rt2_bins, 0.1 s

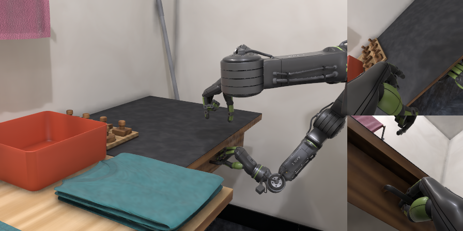R 514 24 664, 96 12 -24, 24 3 97, 0, tips 12 45 122, 21 47 122, 4 48 122, -12 47 119, -27 51 109. L 460 158 871, -7 -1 -100, -99 8 7, 49, tips 15 -3 124, 15 -90 126, 6 -44 74, -10 -40 66, -22 -39 60. Base. Camera -85 1204 1201, 55 -79 -27, -82 -57 2

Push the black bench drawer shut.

0 130 128 128 128 128 128 255 128 128 128 128 128 128 128 128 128 128 128 128 128 128 128 128 128 128 128 128 128 125 128 128 128 128 128 128 128 128 128 128 128 128 128 128 128 128 128 128
